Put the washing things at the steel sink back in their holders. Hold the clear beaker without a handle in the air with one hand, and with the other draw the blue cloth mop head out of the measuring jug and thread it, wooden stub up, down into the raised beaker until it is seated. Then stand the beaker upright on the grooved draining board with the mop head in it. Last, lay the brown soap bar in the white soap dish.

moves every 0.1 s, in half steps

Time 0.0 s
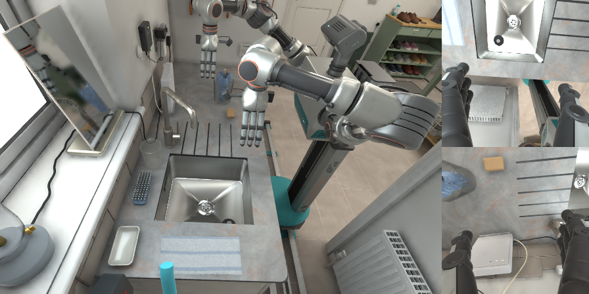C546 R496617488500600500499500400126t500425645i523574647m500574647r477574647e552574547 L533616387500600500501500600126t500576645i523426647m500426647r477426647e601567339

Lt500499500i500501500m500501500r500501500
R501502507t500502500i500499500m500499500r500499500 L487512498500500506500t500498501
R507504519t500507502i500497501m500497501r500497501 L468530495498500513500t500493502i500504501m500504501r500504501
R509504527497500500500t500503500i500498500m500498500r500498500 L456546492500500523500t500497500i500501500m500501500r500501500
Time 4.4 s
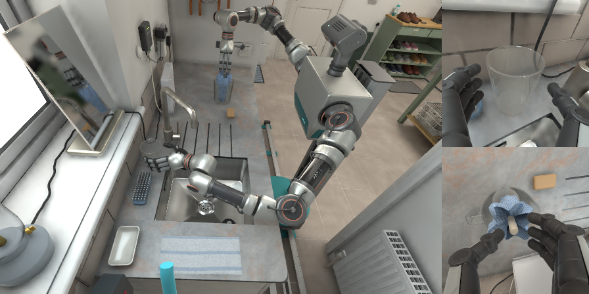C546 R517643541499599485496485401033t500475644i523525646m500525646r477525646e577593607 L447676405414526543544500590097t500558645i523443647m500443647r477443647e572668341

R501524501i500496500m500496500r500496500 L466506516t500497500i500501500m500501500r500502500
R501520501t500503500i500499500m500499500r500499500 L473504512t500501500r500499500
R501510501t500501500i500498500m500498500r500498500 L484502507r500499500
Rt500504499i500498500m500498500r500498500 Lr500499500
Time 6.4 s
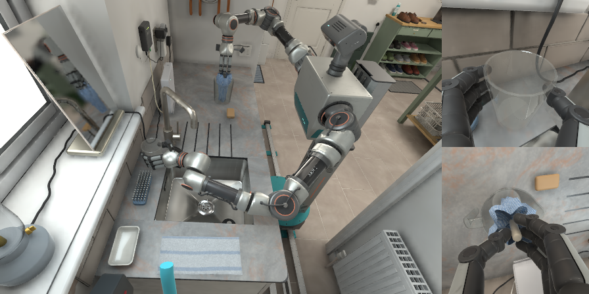C546 R517646541499599484496484401010t500486645i523506646m500514647r477506646e577594608 L442677407413526543544500590076t500551645i523458646m500458646r477459646e567669346

Rt500514494i500496497m500491497r500496497
Rt500512495
Ri500497499m500488496r500497499
hold
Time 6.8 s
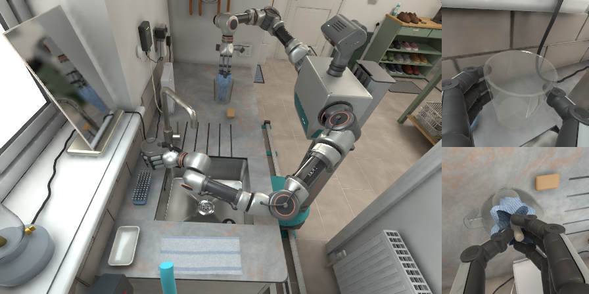C546 R517646541499599484496484401008t500490644i523502644m500515647r477502644e577594608 L442677407413526543544500590076t500551645i523458646m500458646r477459646e567669346

hold
hold
L513484499500502500500
L528470498
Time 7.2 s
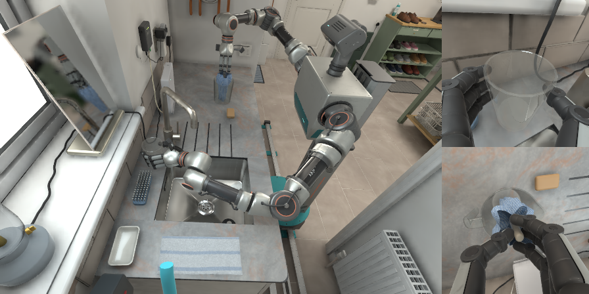C546 R517646541499599484496484401007t500490644i523501644m500515647r477502644e577594608 L444674407414526543545500589076t500551645i523458646m500458646r477459646e568669345

L548466498500504500500
Rm500487496 L564472503500506500500
L573480504500506500500
R500496500 L582488507500506500500
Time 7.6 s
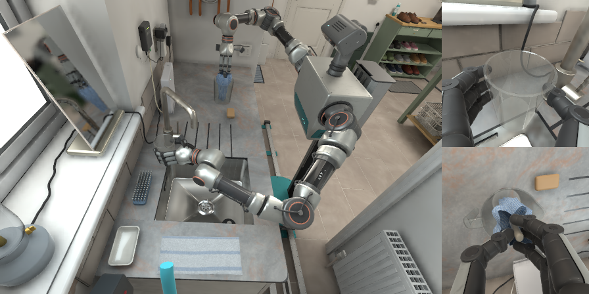C546 R517646541499599484496484401007t500490644i523501644m500514648r477501644e577594608 L458669407415526546548500588075t500551645i523458646m500458646r477459646e575665337

R500476500 L588490510500510500500
R500454500 L590490516500512500500
R501436499e504472487 L589488526500516500500
R501426499e505466485 L586488540500520500500
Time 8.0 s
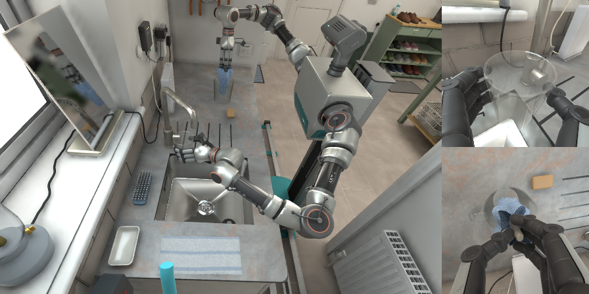C546 R517635541499599484496484401006t500490644i523501644m500514648r477501644e578591606 L477667411419525554555500583075t500551645i523458646m500458646r477459646e587662328

R500420500e503466483 L574486557501526499500
R499418501t500508497i500499500m500487495r500499500 L564482572500530497500
R499416501 L555480580500530500500
R499416499 L551478584500530500500
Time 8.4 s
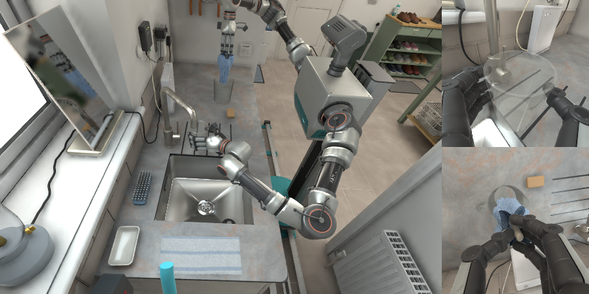C546 R517617542499599484496484401006t500490644i523501644m500514647r477501644e578584603 L491663427432526569571500570075t500551645i523458646m500458646r477459646e588660327

R499424493 L552478583500528500500
R499436484 L552478577500526500500
R496444462 L548480567500522500500
R493450435 L543482559500518500500
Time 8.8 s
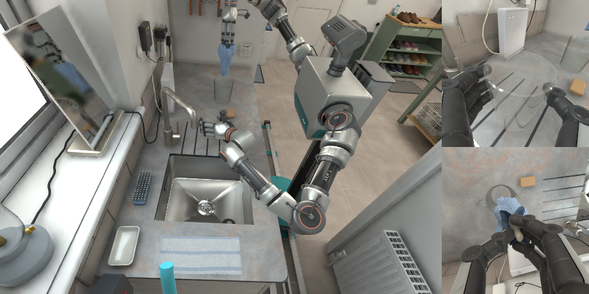C546 R516603536499599484496484401005t500490644i523501644m500513647r477501644e576577596 L502658443445526579582500557075t500551645i523458646m500458646r477459646e582663331

R490460415e473460437 L536486546501514499500
R488470404e472462430 L526488533501510499500
R489478399t500508497m500486495 L514494517
R489482397 L506498506
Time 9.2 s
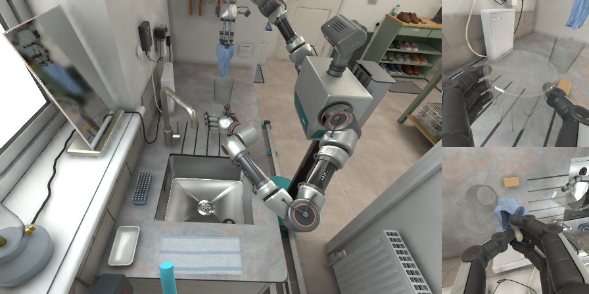C546 R514596515500599485496485401005t500490644i523501644m500513647r477501644e570570581 L507657449450526582585500552075t500551645i523458646m500458646r477459646e578664333

R489486397
R488490395 L500500500
R488492395
R489494394
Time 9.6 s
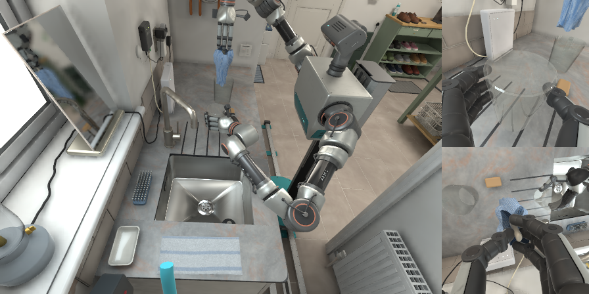C546 R511594492500599485496485401005t500490644i523501644m500512647r477501644e562566563 L507657450450526582585500552075t500551645i523458646m500458646r477459646e578664334

R489496394
R488498395
R488498395
R491498398
